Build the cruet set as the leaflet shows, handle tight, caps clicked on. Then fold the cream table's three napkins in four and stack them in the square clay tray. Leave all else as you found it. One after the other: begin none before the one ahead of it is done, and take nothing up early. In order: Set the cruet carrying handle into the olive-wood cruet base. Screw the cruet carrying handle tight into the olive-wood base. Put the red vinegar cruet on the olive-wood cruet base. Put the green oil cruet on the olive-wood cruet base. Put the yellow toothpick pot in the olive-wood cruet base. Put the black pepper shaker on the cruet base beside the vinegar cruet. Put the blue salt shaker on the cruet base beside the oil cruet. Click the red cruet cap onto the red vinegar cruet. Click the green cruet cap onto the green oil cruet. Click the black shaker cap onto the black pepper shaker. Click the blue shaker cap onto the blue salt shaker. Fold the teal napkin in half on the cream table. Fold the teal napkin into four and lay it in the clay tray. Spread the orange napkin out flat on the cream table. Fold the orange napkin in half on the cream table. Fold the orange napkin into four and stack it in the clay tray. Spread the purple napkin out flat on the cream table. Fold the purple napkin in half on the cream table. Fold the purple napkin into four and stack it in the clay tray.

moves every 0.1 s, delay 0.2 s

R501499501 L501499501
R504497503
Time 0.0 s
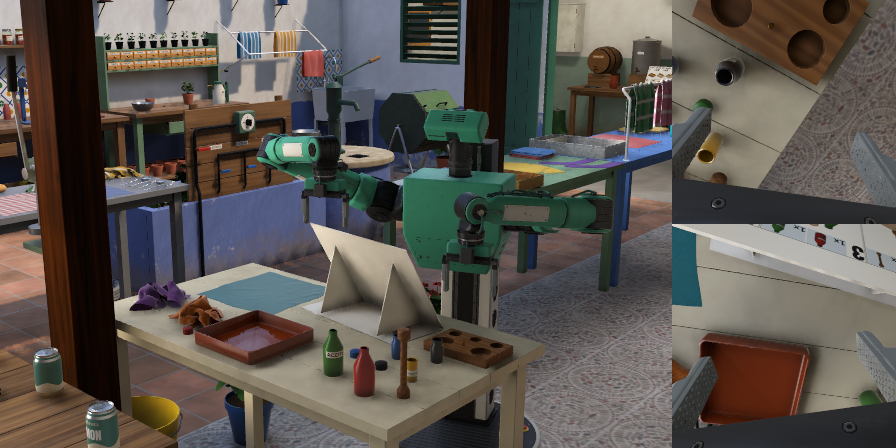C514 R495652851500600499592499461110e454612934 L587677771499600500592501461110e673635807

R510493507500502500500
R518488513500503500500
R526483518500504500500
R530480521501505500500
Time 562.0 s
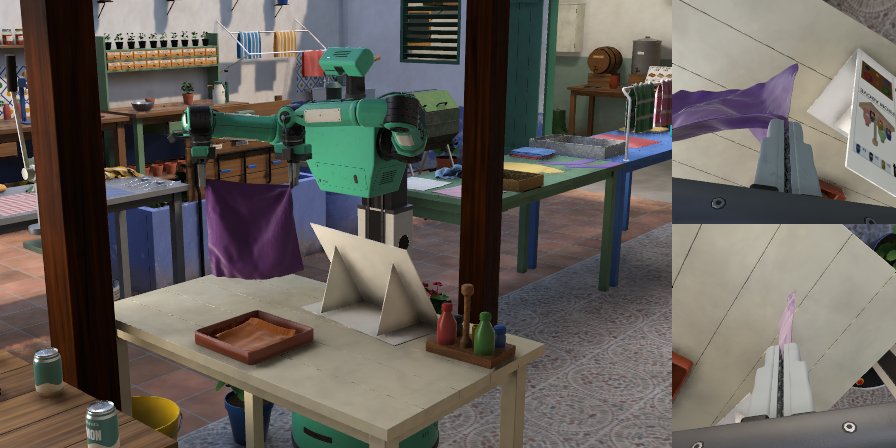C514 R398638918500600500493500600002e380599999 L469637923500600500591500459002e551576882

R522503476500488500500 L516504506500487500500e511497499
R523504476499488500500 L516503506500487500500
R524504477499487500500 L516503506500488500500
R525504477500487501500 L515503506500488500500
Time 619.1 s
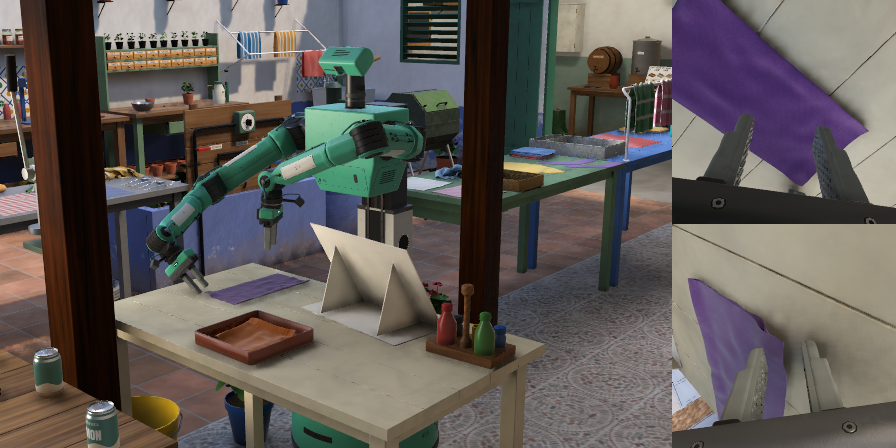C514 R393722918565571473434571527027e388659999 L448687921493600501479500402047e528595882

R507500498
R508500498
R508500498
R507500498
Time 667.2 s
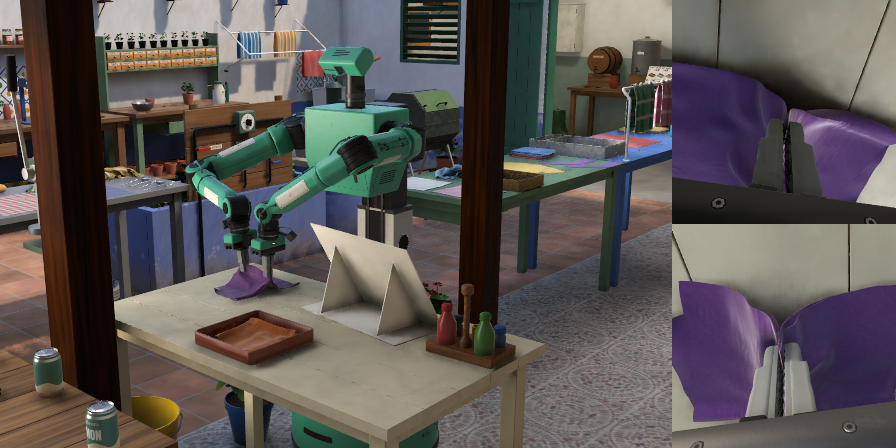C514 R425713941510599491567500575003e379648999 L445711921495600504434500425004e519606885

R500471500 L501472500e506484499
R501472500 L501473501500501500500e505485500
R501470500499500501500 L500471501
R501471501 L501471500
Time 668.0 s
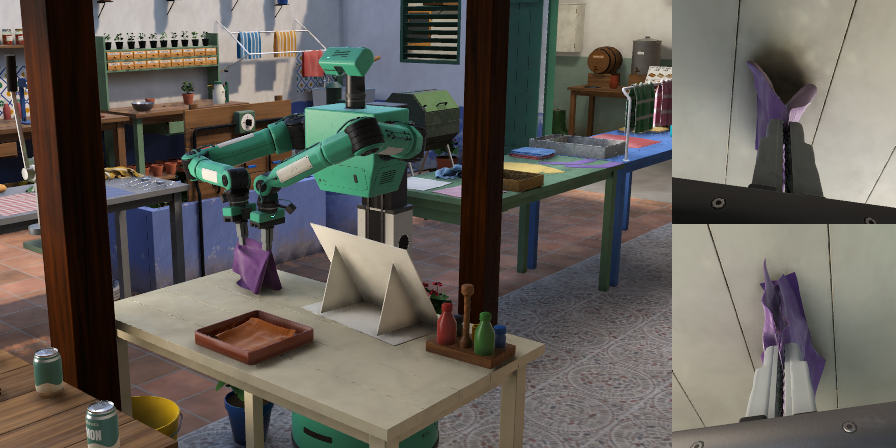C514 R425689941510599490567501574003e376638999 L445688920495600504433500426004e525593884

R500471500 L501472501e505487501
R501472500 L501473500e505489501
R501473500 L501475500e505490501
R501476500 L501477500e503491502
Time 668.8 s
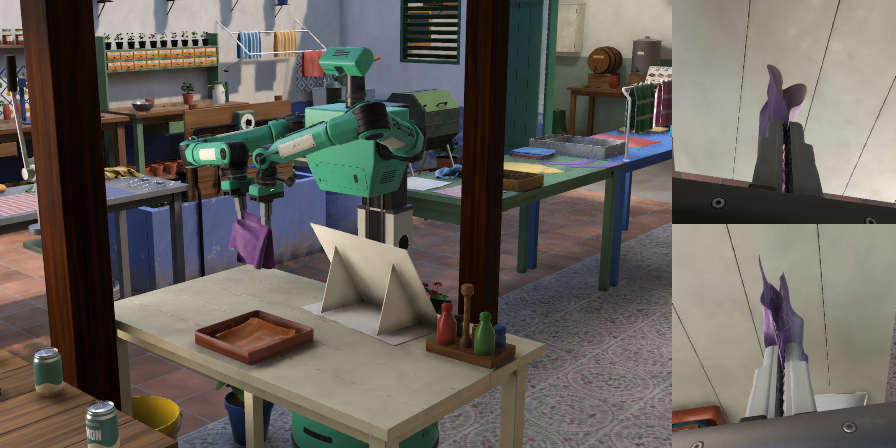C514 R425668940510599491567500574003e374627999 L445667920495600504433500426004e530582885

hold
hold
hold
L501499501
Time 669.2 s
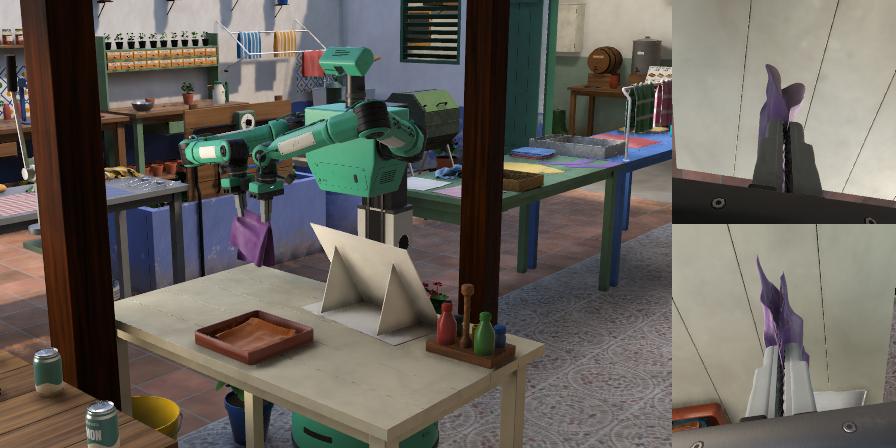C514 R425667940510599491567500575003e374626999 L445666920495600504433500426004e530581885

hold
hold
hold
hold
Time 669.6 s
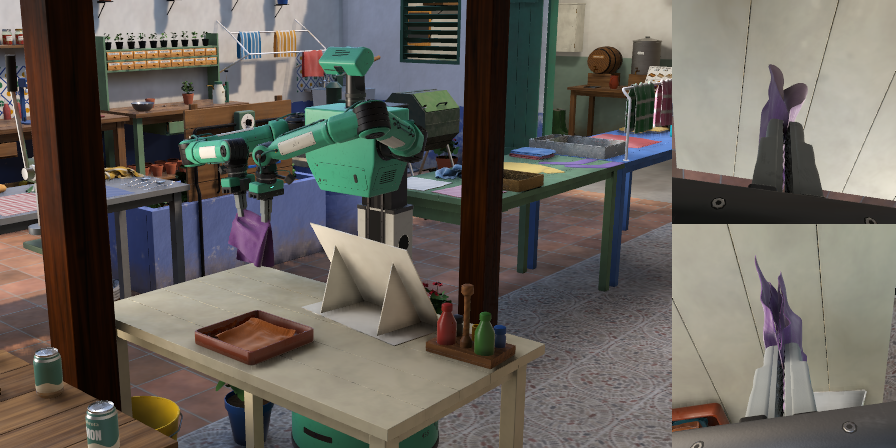C514 R425667940510599491567500575003e374626999 L445666921495600505433500426004e530581885

hold
hold
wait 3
B502504500
B506511500
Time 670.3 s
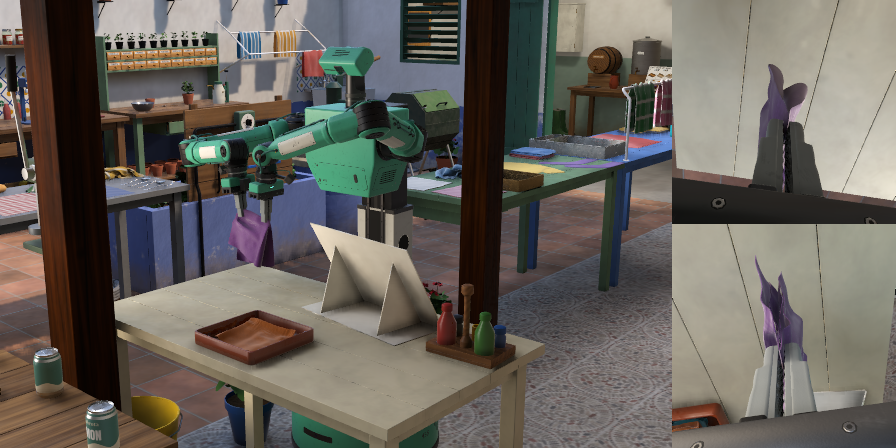C514 R425667940510599491567500574003e374626999 L445666921495600505433500426004e530581885

B512521500
B518531501
L503500496501500500500 B523540501
B526547501
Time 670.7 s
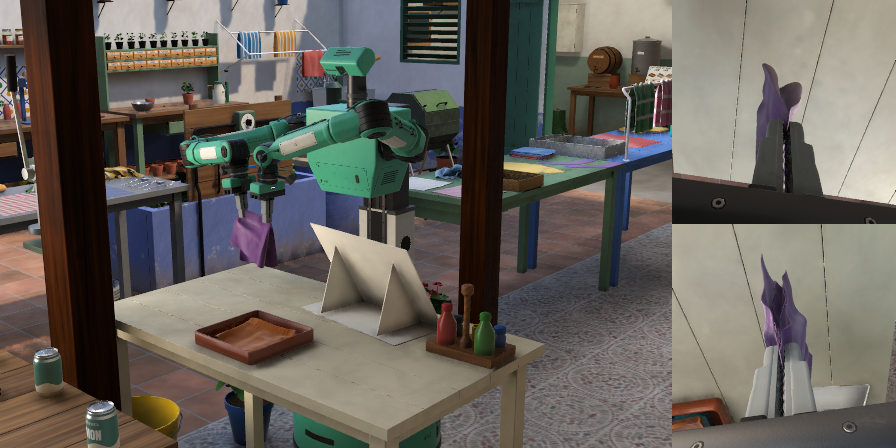C514 R427667935510599490567500574003e376627999 L447666915495600504433500426004e532581881

B529552501
B532557501
B534560501
L501500500 B535561501
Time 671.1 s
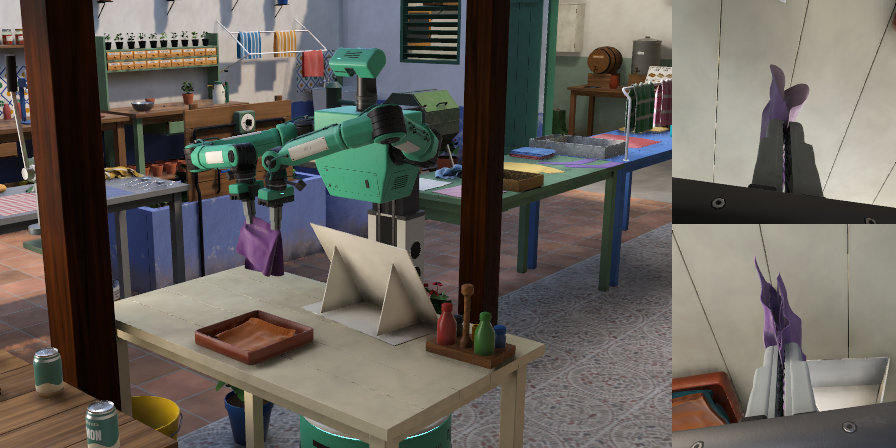C514 R435667912510599491566500575003e383627999 L456666892495600505433500425004e540581861

B534560501
B533558501
B530554501
B527548502
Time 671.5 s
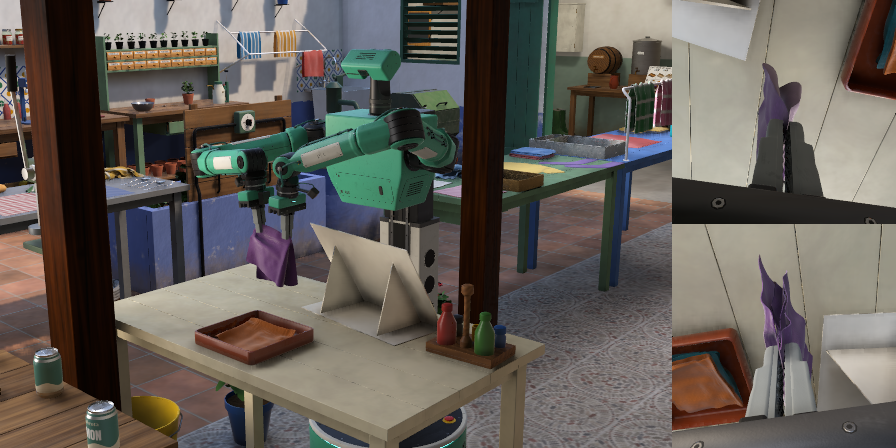C514 R446667884510599491566500575003e393627973 L466666865495600505433500425004e550581834

B523541501
R500499503499500500500 B519533501
R499499503 B513524500
B508514500
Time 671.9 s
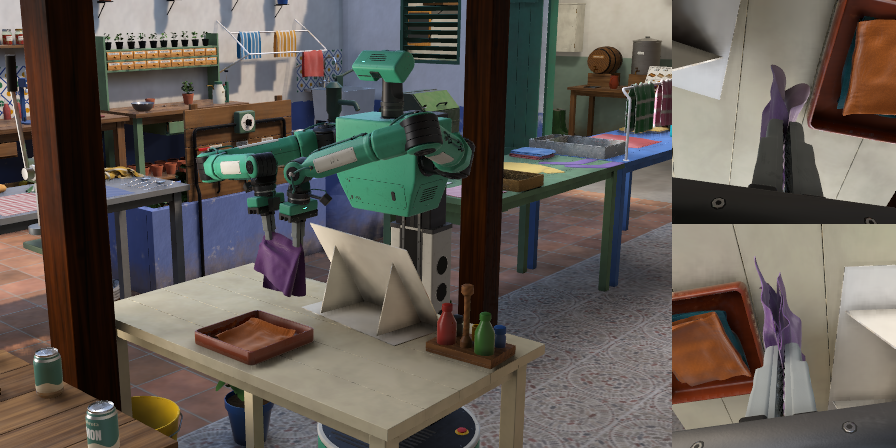C514 R455667863510599491566500575003e402626950 L475666844495600505434500425004e559581812

hold
hold
hold
hold
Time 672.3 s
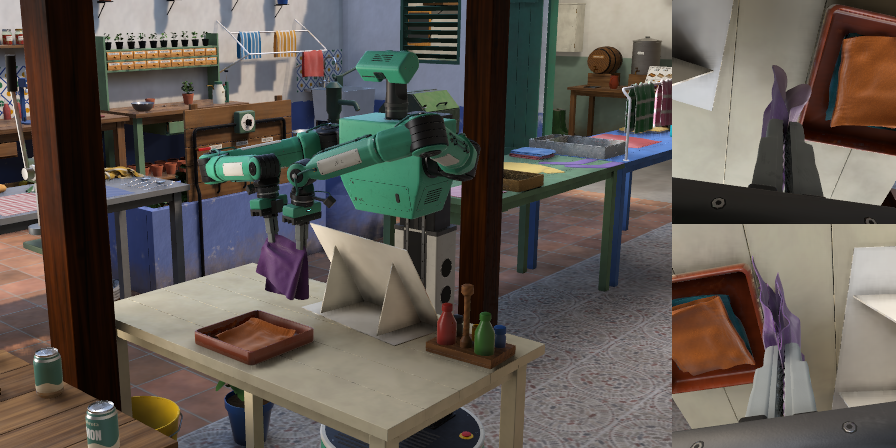C514 R456667858510599490566501575003e404626943 L477666839495600505434500425004e562581804

hold
hold
hold
hold
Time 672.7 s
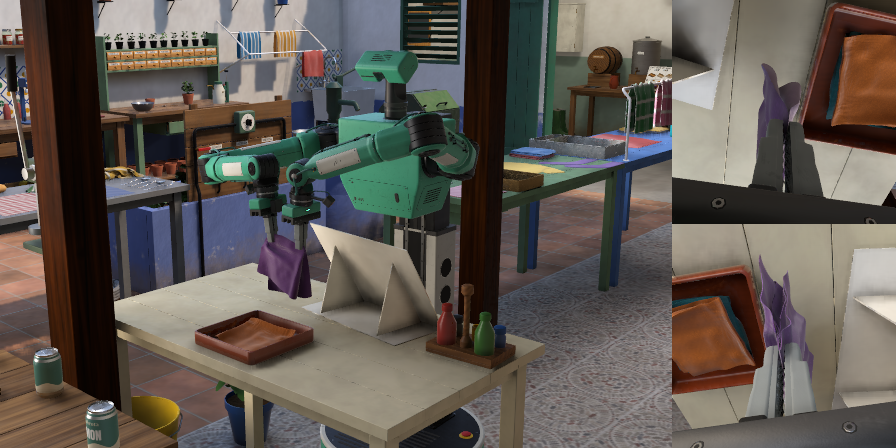C514 R456667858510599490566501575003e404627943 L477666839495600505434500425004e562581804

hold
hold
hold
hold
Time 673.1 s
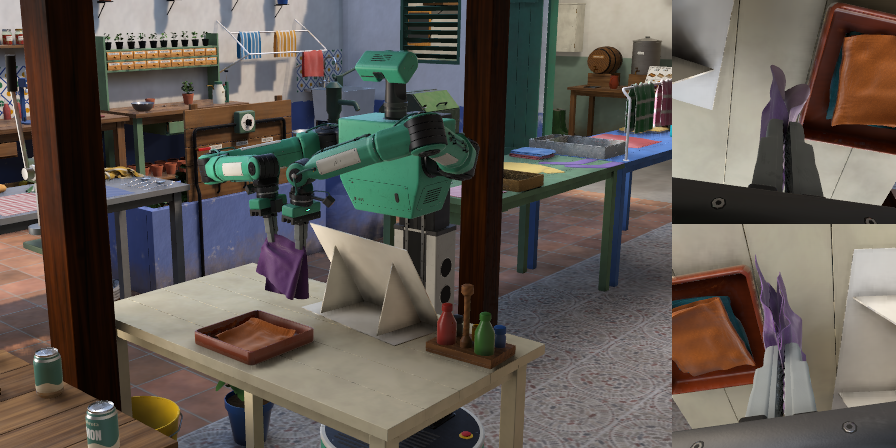C514 R456667859510599490566501575003e404627943 L477666839495600505434500425004e562581804

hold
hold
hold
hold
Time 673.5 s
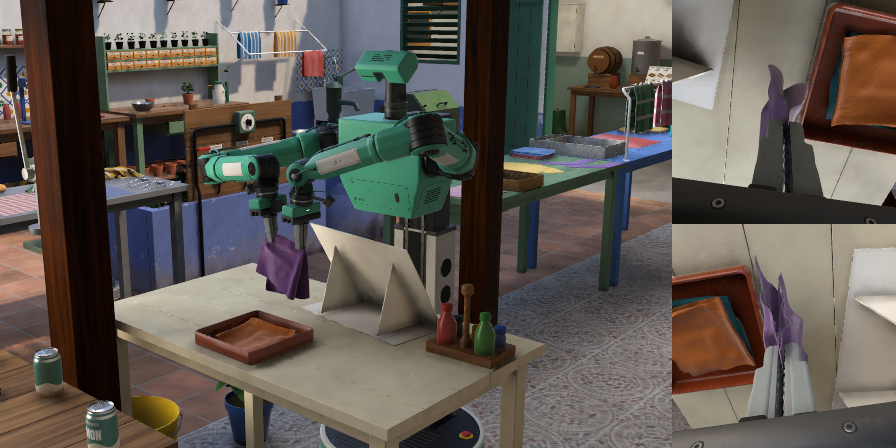C514 R456667859510599490566501575003e404627943 L477666839495600505434500425004e562581804

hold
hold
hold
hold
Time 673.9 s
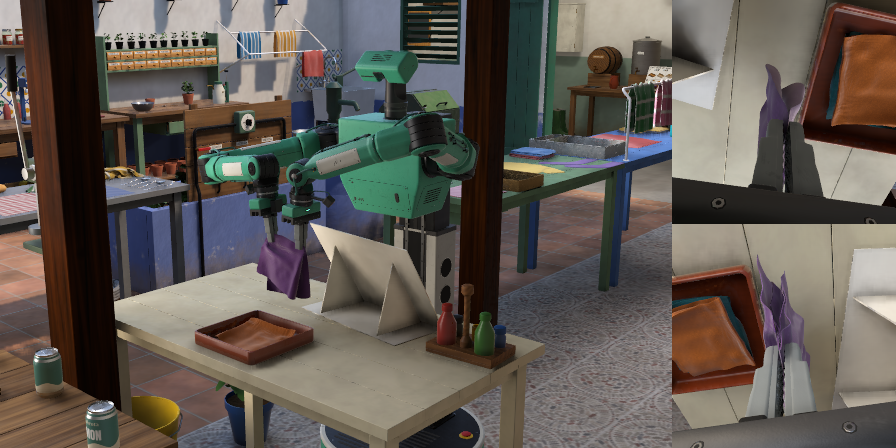C514 R456667859510599490566501575003e404627943 L477666839495600505434500425004e562581805

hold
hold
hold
R498500495 L498500495
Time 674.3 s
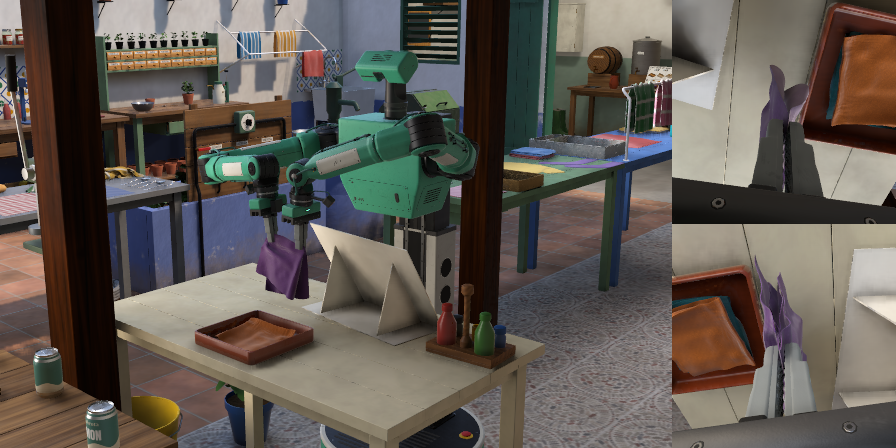C514 R456667859510599490566501575003e404627943 L477666839495600505434500425004e562581805

R494500489499500501500 L494500489499500501500
R490501482 L490501482
R486501477498500502500 L487501477498500502500
R485501473498500502500 L485502474497500502500e495506500
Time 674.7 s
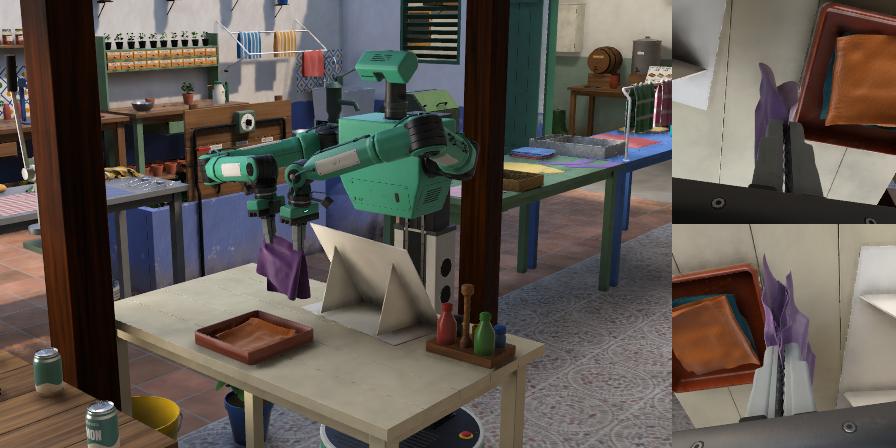C514 R454667855510599490566502575003e405627942 L475666836494600504434499425004e562582804

R484500472497500502500 L484502473497500502500e493506501
R484500472497501503500 L484502472498500502500e493507501
R483501472497501503500 L484501472498500503500
R483501471498500502500 L484501472497500503500
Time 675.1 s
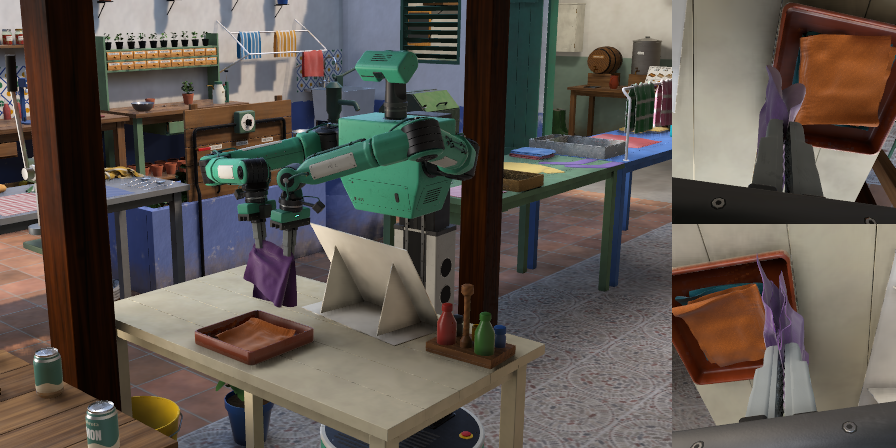C514 R448668845508599488566504575003e407626936 L469667826492600501434496425004e560584804

R483501471498500502500 L484501472497500502500
R484501472497500503500 L483501472497500502500
R483501472497500503500 L483501472497500503500e488509503
R483501472497500502500 L484502473e488508504
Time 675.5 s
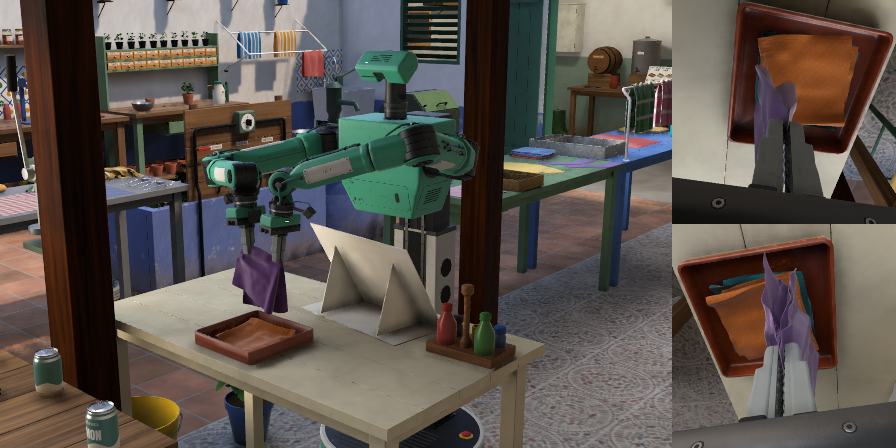C514 R440669832505599484566509575003e410626929 L461668812489599498434491426004e557588804

R483501472497501502500 L484503473498500502500
R483503473497501503500 L483504472497500503500
R482505473497500503500 L482505473496501503500
R482508474497500502500 L482508475497500503500
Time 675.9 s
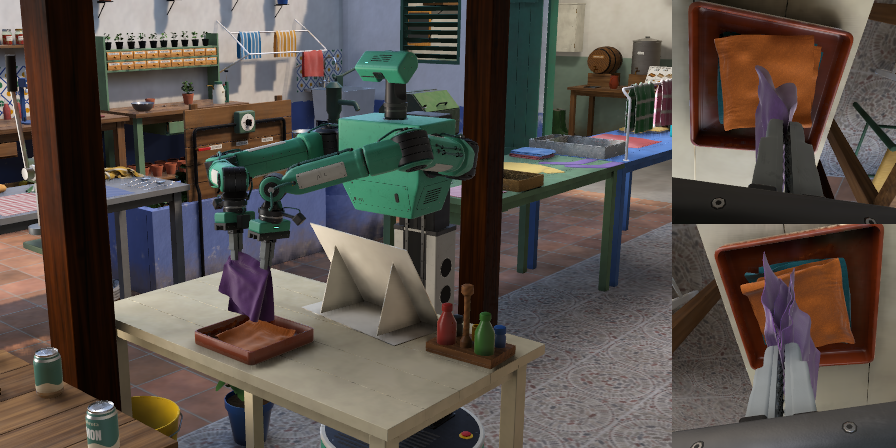C514 R433670819502598481566513574003e414625922 L454670800486599495434487426004e553591805

R482511476497500502500 L482511478497500502500
R483513480497500502500 L484513480497500502500e480516509
R485512484498500503500 L485512483498500502500
R489509488498500502500 L489509488498500502500
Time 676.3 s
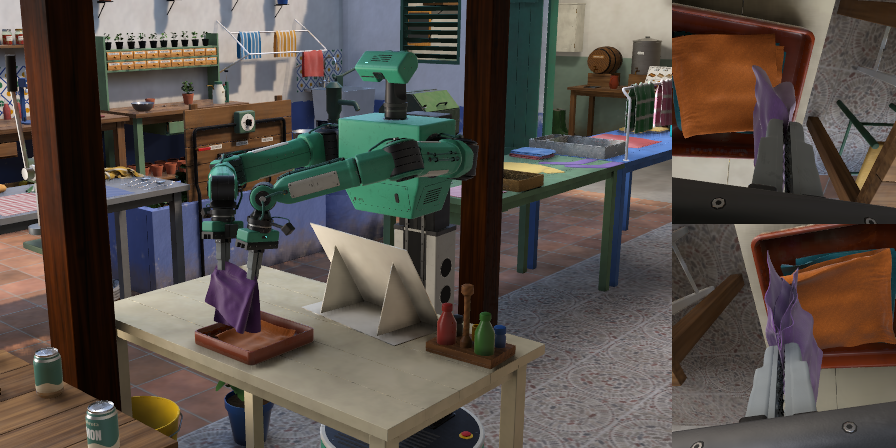C514 R425674808499597478566517573003e419625915 L446674790483598491434482427004e547598807

R494506492 L493506493
R497503497499501501500 L497502496
hold
hold
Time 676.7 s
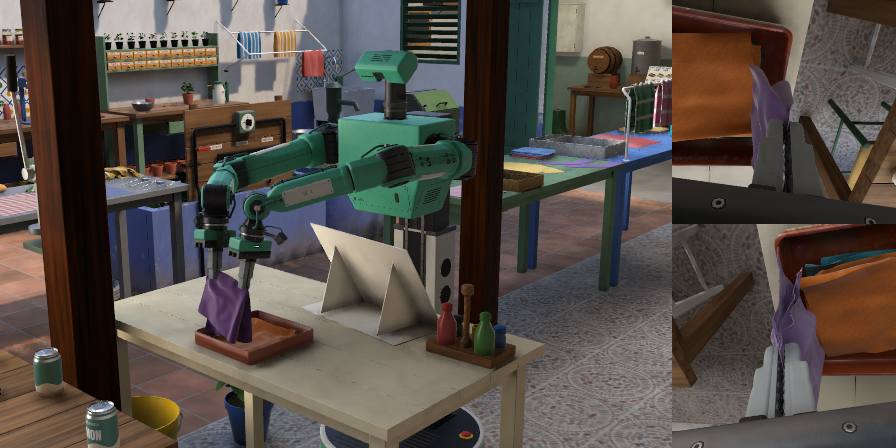C514 R421678803497597476565520573003e422627911 L442678784482598490435480427004e542602810

hold
hold
hold
hold
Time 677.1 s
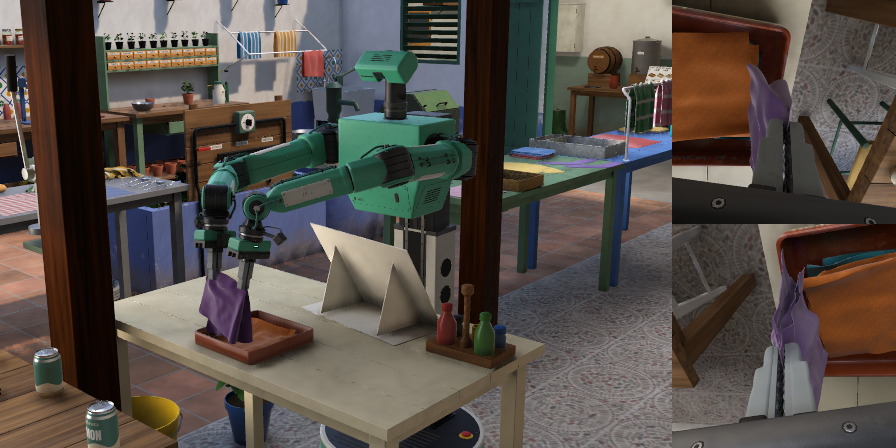C514 R420678803496597476566521573003e422627911 L442678784481598489435480427004e541603810

hold
hold
hold
hold
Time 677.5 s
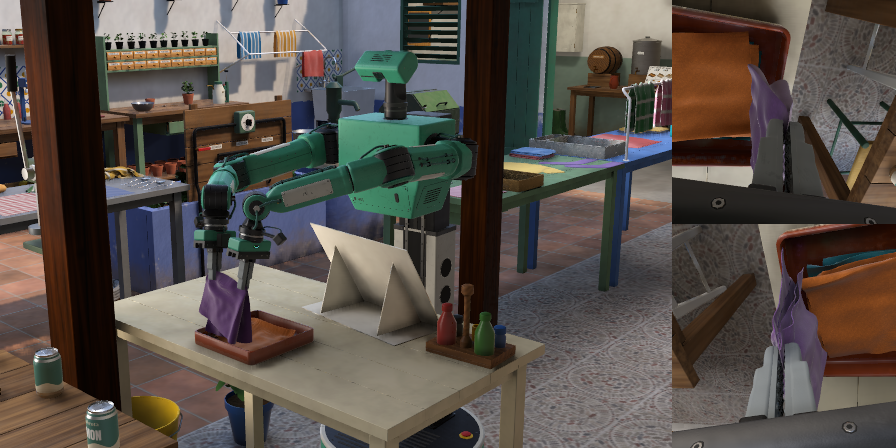C514 R420678803496597476566521573003e422627911 L442678784481598489435480427004e541603810

hold
hold
R501506500500499500500 L501507501
R502512500 L502513502500500501500
R504512503 L504513504
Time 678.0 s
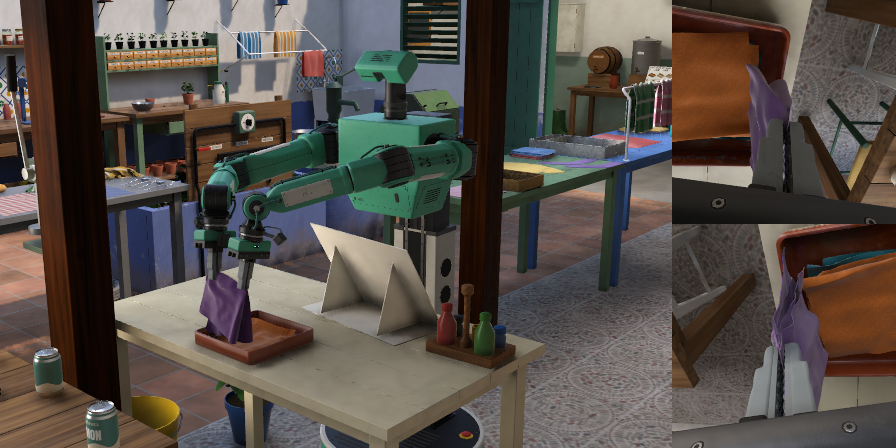C514 R420678803496597476566521573003e422627911 L442678784481598489435479427004e541603810

R506506507499500500500 L507507506499500501500
R508505510 L509505509
R510506511499500500500 L510505510
R510508511 L510508511e504500498
